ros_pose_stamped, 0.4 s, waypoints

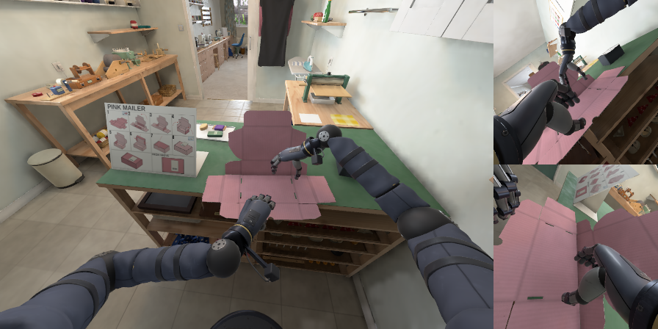R 612 -137 72, 0 0 -100, 36 93 0, 75, tips 15 2 124, 21 92 125, 4 92 125, -13 93 122, -27 91 109. L 428 -52 67, 51 -29 -81, -71 39 -59, 34, tips 15 -22 125, 21 -71 125, 4 -71 125, -12 -72 122, -28 -74 109. Base. Head 2 42. Camera 134 5 548, 74 2 -67, 3 -100 0
right_pose: {position: {x: 0.6117, y: -0.1369, z: 0.0719}, orientation: {x: -0.182, y: -0.983, z: 0.001, w: 0.000}}
right_gripper: {position: 0.0754}
right_thumb: {thumb_x: 0.0149, thumb_y: 0.0017, thumb_z: 0.1243}
right_index: {index_x: 0.0211, index_y: 0.0921, index_z: 0.1253}
right_middle: {middle_x: 0.0040, middle_y: 0.0922, middle_z: 0.1255}
right_ring: {ring_x: -0.0127, ring_y: 0.0930, ring_z: 0.1217}
right_little: {little_x: -0.0270, little_y: 0.0909, little_z: 0.1085}
left_pose: {position: {x: 0.4277, y: -0.0523, z: 0.0671}, orientation: {x: -0.482, y: 0.819, z: -0.268, w: 0.156}}
left_gripper: {position: 0.0338}
left_thumb: {thumb_x: 0.0151, thumb_y: -0.0225, thumb_z: 0.1247}
left_index: {index_x: 0.0209, index_y: -0.0713, index_z: 0.1253}
left_middle: {middle_x: 0.0039, middle_y: -0.0714, middle_z: 0.1251}
left_ring: {ring_x: -0.0123, ring_y: -0.0718, ring_z: 0.1218}
left_little: {little_x: -0.0278, little_y: -0.0740, little_z: 0.1094}
base: {forward: 0.0000, left: 0.0000, turn_left: 0.000}
head: {pan: 0.034, tilt: 0.733}

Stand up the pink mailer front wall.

right_pose: {position: {x: 0.6106, y: -0.1404, z: 0.0718}, orientation: {x: -0.183, y: -0.983, z: 0.000, w: 0.000}}
right_gripper: {position: 0.0757}
right_thumb: {thumb_x: 0.0150, thumb_y: 0.0019, thumb_z: 0.1243}
right_index: {index_x: 0.0210, index_y: 0.0922, index_z: 0.1253}
right_middle: {middle_x: 0.0040, middle_y: 0.0923, middle_z: 0.1255}
right_ring: {ring_x: -0.0127, ring_y: 0.0932, ring_z: 0.1217}
right_little: {little_x: -0.0276, little_y: 0.0940, little_z: 0.1072}
left_pose: {position: {x: 0.4276, y: -0.0548, z: 0.0671}, orientation: {x: -0.482, y: 0.820, z: -0.267, w: 0.157}}
left_gripper: {position: 0.0341}
left_thumb: {thumb_x: 0.0152, thumb_y: -0.0222, thumb_z: 0.1248}
left_index: {index_x: 0.0209, index_y: -0.0716, index_z: 0.1253}
left_middle: {middle_x: 0.0041, middle_y: -0.0719, middle_z: 0.1251}
left_ring: {ring_x: -0.0124, ring_y: -0.0726, ring_z: 0.1219}
left_little: {little_x: -0.0277, little_y: -0.0743, little_z: 0.1094}
base: {forward: 0.0000, left: 0.0000, turn_left: 0.011}
head: {pan: 0.032, tilt: 0.733}
